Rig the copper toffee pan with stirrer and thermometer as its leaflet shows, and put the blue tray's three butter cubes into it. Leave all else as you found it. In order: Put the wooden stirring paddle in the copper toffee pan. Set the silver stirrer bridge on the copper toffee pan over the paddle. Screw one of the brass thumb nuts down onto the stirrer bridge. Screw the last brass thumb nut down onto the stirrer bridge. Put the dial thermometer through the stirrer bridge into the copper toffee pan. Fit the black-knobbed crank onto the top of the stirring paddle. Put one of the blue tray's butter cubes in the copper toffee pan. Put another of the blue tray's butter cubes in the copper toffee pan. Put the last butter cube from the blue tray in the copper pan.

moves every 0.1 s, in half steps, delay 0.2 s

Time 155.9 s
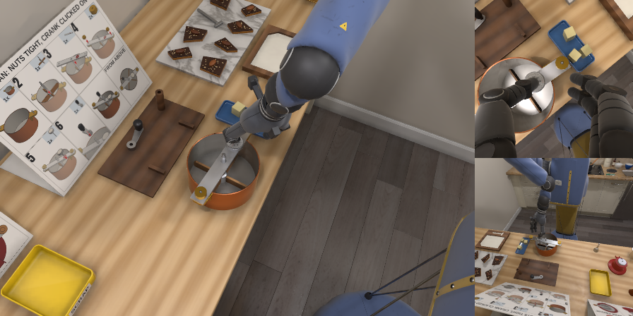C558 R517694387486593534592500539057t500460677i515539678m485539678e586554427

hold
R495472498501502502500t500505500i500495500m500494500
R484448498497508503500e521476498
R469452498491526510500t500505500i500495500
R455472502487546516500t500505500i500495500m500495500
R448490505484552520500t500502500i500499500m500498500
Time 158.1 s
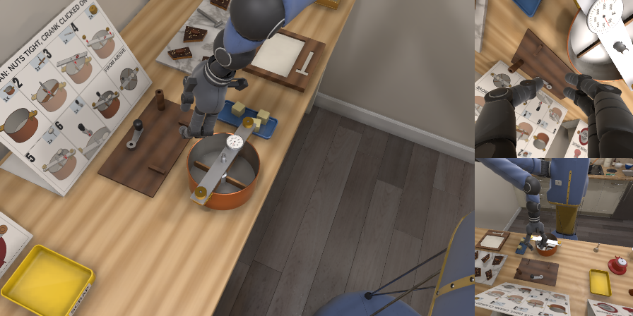C558 R478687391464593512512518402038t500469676i515530678m485530678e589577445

R461502501478556500500e468522485
R461502499480556500500
R463502500481556497500
R461502501482556494500
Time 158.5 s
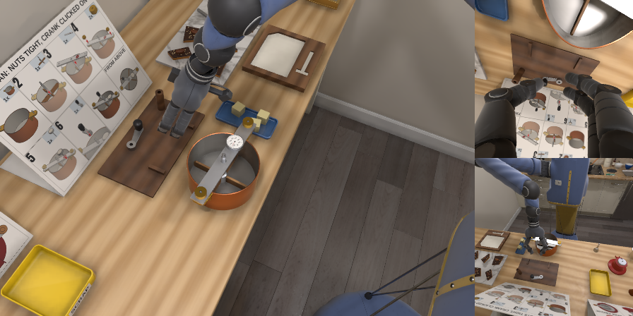C558 R469687393467594511470501405038t500469676i515530678m485530678e582582443

R461504501484554492500e452506457
R461506499483556490500e452492448
R461504499485556491500e450490443
R461510499487556490500e447500442
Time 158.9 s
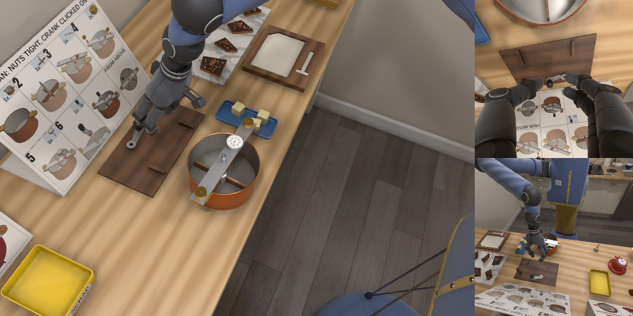C558 R459689393478597509428491431038t500469676i515530678m485530678e572584434

R461512499486556488500e445516443
R461516499488556488500e442518435
R461520499489556489500e442524435
R460524497492558490500e443526433
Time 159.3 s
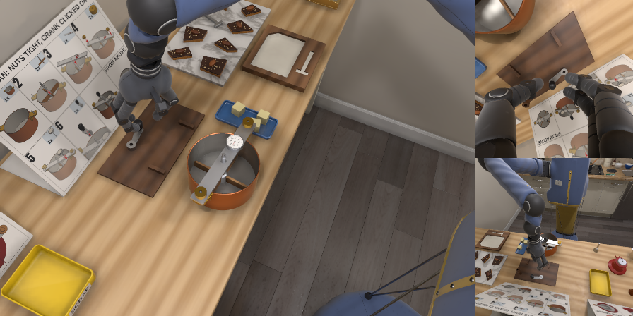C558 R452692394489599506407492464038t500469676i515530678m485530678e561584421

R465534500492556490500e447540440
R472542496495548493500
R482546499498536496500
R490528498500520500500
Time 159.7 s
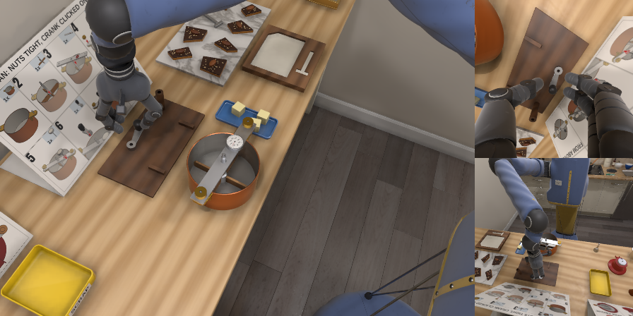C558 R443699394499600501400499507038t500469676i515530678m485530678e550592409

hold
hold
hold
hold
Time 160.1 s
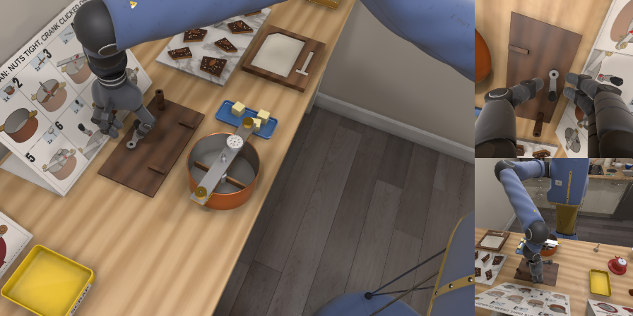C558 R441704394500600500402500520038t500469676i515530678m485530678e549596408

hold
hold
hold
R502514495
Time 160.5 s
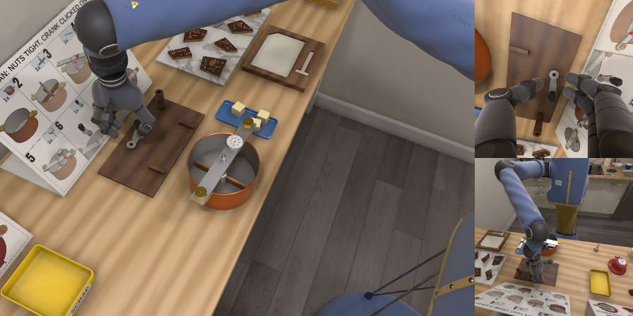C558 R441704394500600501402500520038t500469676i515530678m485530678e549596408

R502530495
R500528496500498500500
R500516496
R502518495500500500500
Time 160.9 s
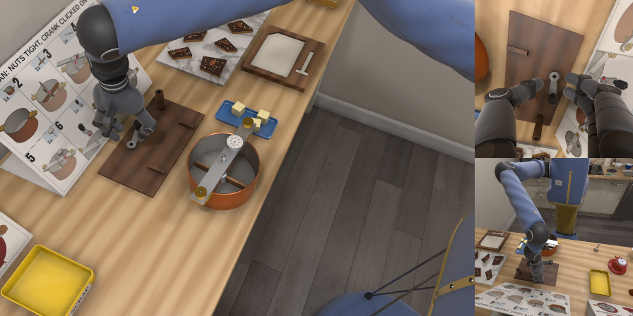C558 R441709393500600501402500520038t500469676i515530678m485530678e548599409

R503526497
R501526497
R501520497
R501514497
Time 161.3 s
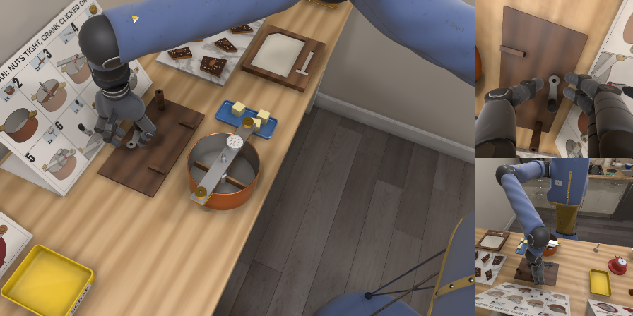C558 R441714393500600500402500519038t500469676i515530678m485530678e547603409

R501512497
R501508497
hold
hold
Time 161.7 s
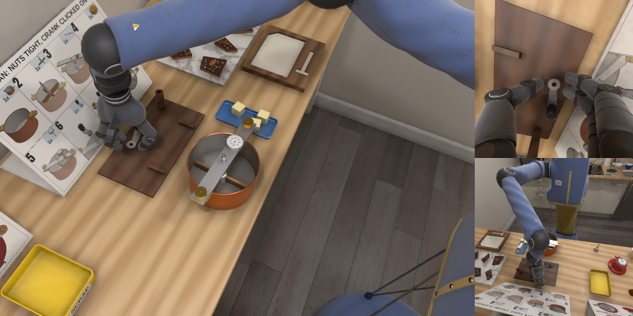C558 R441718393500600500402500519038t500469676i515529678m485529678e547605409

R501498497
R502496499i500500501
Rm500500501
hold
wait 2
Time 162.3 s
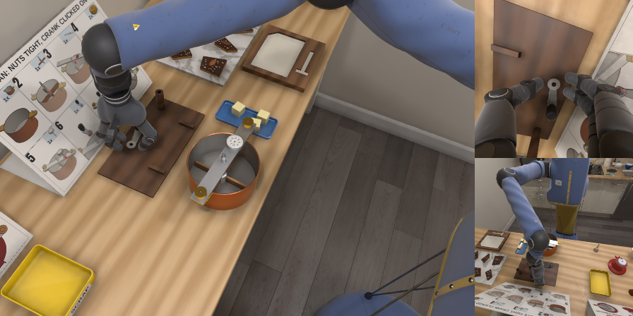C558 R441718393500600500402500519039t500469676i515529678m485530679e547604409

Rt500504501i500494500m500494500
Rt500504500
Rt500505500i500494499m500494499
Rt500506500i500494500m500494500
Ri500494500m500494500
Rt500505500i500495500m500495500
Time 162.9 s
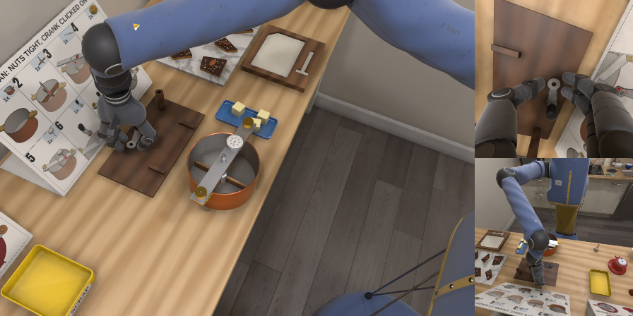C558 R441718393500600500402500519027t500474677i515523678m485523678e547604409

Rt500505500i500494500m500494500
Rt500505500i500494500m500494500
Rt500502500m500494500
Rt500504499i500497499m500497499
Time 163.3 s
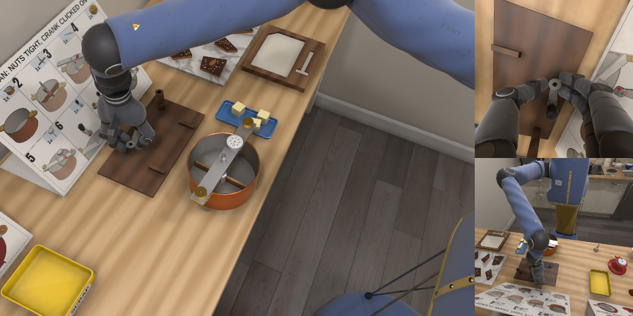C558 R441718393500600500402500519016t500479677i515518678m485518678e547604409

Rt500512495i500491496m500492496
Rt500520491i500486494m500486494
Rt500522490i500484493m500484493
Rm500484493
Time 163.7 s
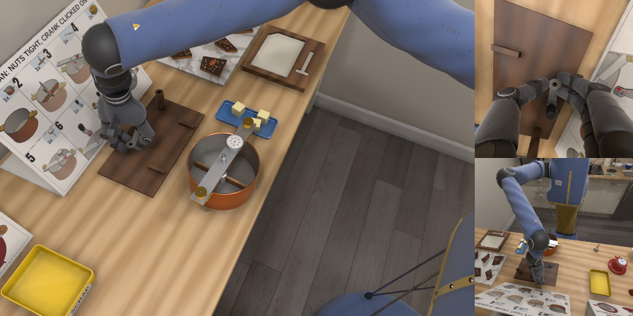C558 R441718393500600500402500519012t500481676i515515678m485516678e547604409

Rm500483493
hold
hold
R503486497t500514494i500489495m500488495e495492489
R501472497t500513495i500489496e497486488
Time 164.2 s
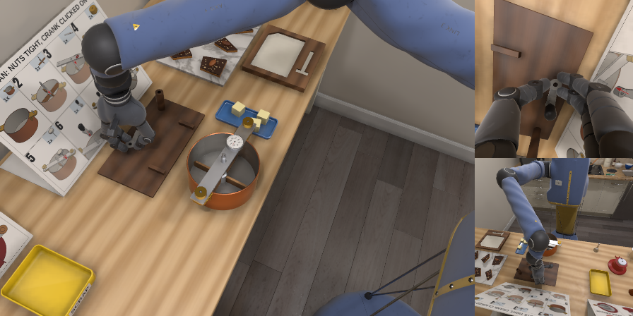C558 R441718393500600500402500519011t500482676i515515678m485515678e547604409

R501456497
R501452497
R501468497
hold
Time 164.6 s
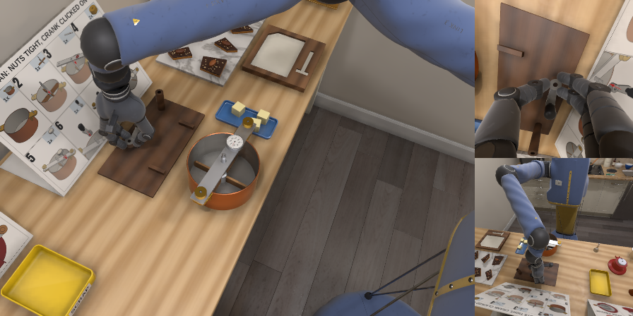C558 R441710393500600500402500519011t500482676i515515678m485516678e548599409

hold
hold
hold
R512470493500482500500
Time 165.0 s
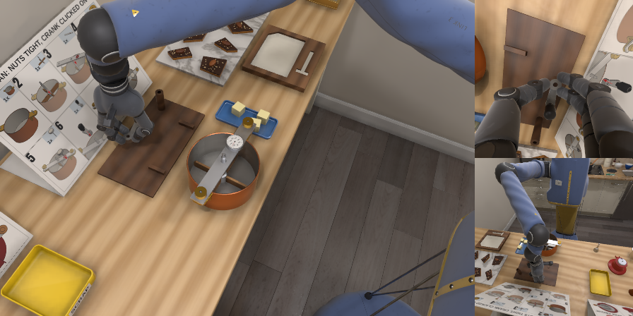C558 R441709393500600500402500519011t500482676i515515678m485516678e548599409

R522446491501464502500
R528442488502452506500t500515494m500487495
R535452485504446509500t500517493i500487495m500486494e536446528
R537462484505442511500t500519492i500485494m500484493e542446532
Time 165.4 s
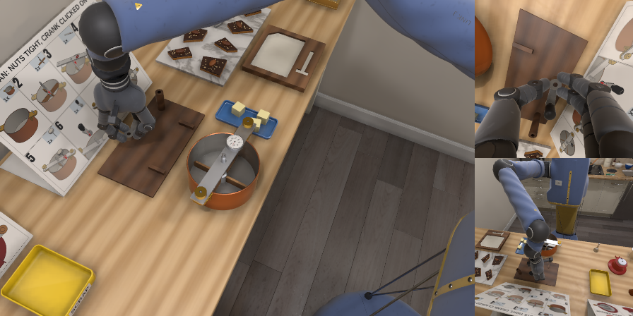C558 R444702392499600501400499501011t500482676i515515678m485516678e553590412

R537466484506442510500t500520491m500483493
R537472484507444512500
R537474484507444512500i500484494
R541476483509444511500e542460528
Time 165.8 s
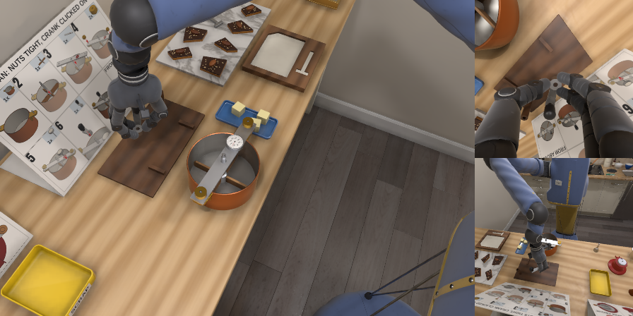C558 R453694389488599504412491453010t500483676i515515678m485515678e564578420

R541478483513444510500e539460520
R539480484513444510500e536466518
R539484484513444505500e533468512
R539482484514442503500e528468505
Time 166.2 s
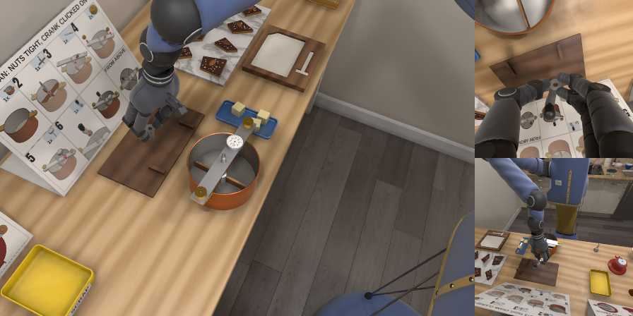C558 R460690386479598505437491423010t500483676i515515678m485515678e573568425

R539484484513442501500e525468503
R541486483514444496500
R539486484512444493500
R538488482511444489500
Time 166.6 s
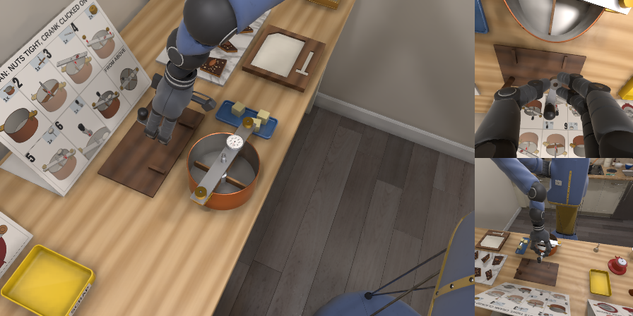C558 R468687384475597505476499403010t500483676i515515678m485515678e580560426

R537488484510444487500e507472482
R538490482509444485500e503472477
R538488482506444484500e503474477
R540490481504444483500e501492493
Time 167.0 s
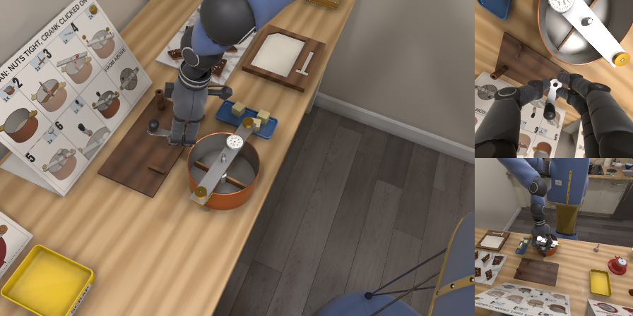C558 R478685380482598504525508404010t500483676i515515678m485515678e582553422

R540488481504444483500e500504504
R540490481503444486500
R542488480501442487500
R546486476502442488500
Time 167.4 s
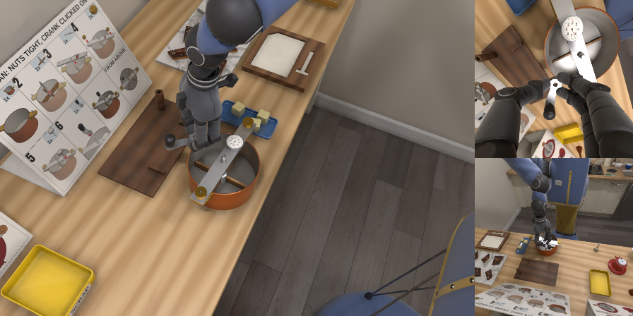C558 R486683376491600501560506420010t500483676i515515678m485515678e584550420

R548486475501444491500
R550494475500452494500e512478488
R545500479500464496500
R528500484499480498500
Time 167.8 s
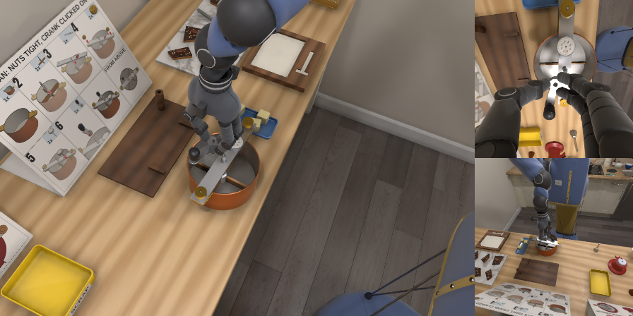C558 R496681372498600500588501453010t500483676i515515678m485515678e587544417

Rt500517493i500486495m500485494
R501498497t500515494i500488495m500487495
Rt500513495i500489496m500488495
hold
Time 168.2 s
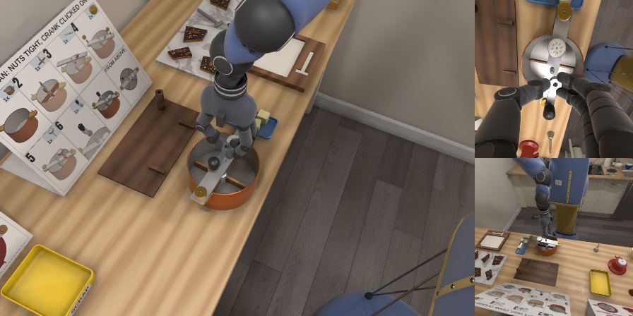C558 R501682370499600500594500465010t500482676i515515678m485515678e588543417

hold
R499508503
R497520508
R495522509
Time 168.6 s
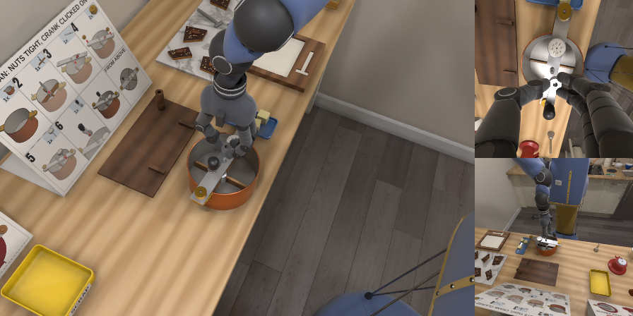C558 R501683370500600500594500465011t500482676i515515678m485515678e588543417

R496516506e488528518
R498508501e490532524
R500504500e491528521
R501506497e492520512
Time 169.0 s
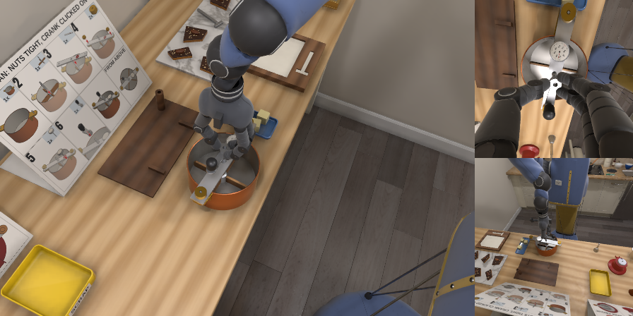C558 R500687372500600500594500465011t500482676i515515678m485515678e586548421

R500508496
R500510496
R501508497
R501508497
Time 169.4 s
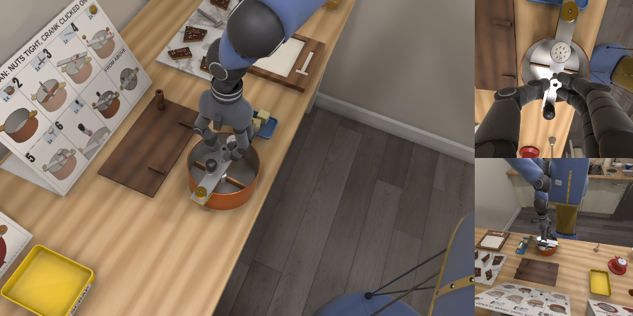C558 R500689372500600500594500465011t500482676i515515678m485515678e585551422

R501508497
hold
hold
hold
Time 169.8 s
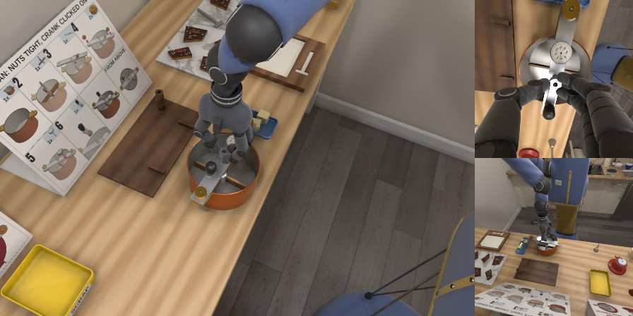C558 R500691372500600500594500465011t500482676i515515678m485515678e584552423

R501502497
R501508497
R501510497
R501508497
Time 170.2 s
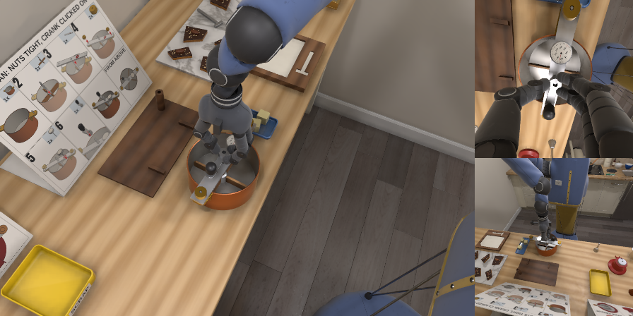C558 R500692372500600500594500465011t500482676i515515678m485515678e583553423

R501506497
R501508497t500516493i500488495m500487495
Rt500518492i500486494m500486494
R501508497t500520491i500485494m500484494
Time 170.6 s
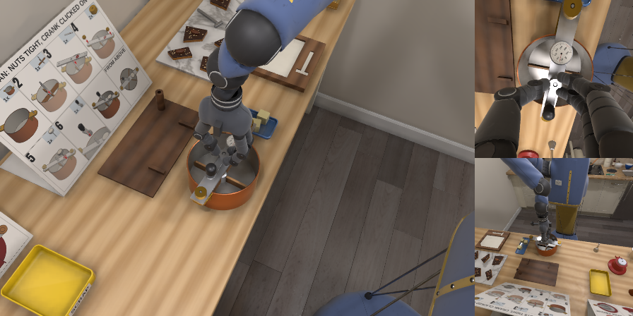C558 R500693372500600500594500465010t500482676i515514677m485515677e583554423

hold
hold
R501502497
R501498497
R501494497
R501490497
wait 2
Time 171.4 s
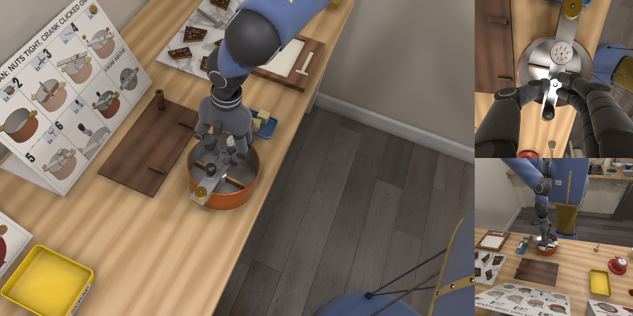C558 R500693372500600499594500465010t500482676i515514678m485515678e583553423

hold
R501500497
R501504497
hold
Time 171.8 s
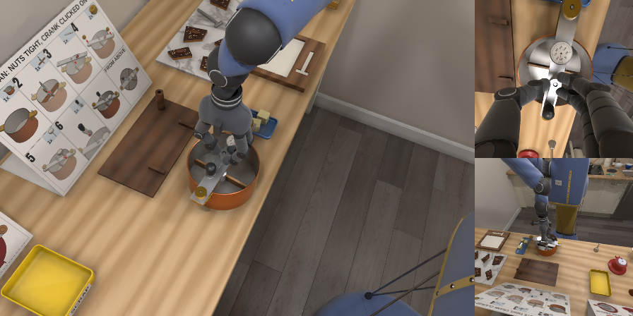C558 R500692372500600500594500465010t500482676i515514678m485515678e583553423

hold
Rt500515494i500489496m500488495
Rt500505498i500496498m500496498
Rt500499500i500501500m500501500
Rt500498500i500502500m500502500
Rt500497500i500503500m500503500
Rt500496500i500504500m500504500
Rt500487500i500515500m500514500
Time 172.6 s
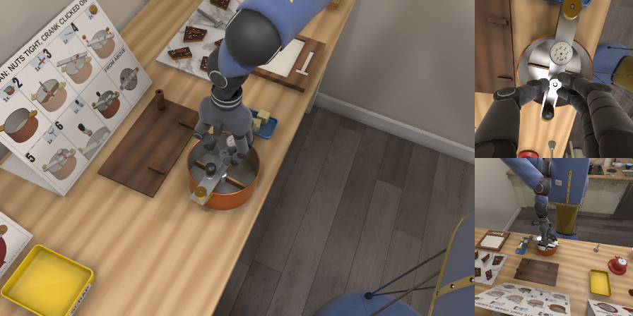C558 R500693372500600499594500465015t500480676i515516678m485517678e583554424

Rt500490500i500517500
Ri500511500m500510500
Ri500503500m500503500
hold
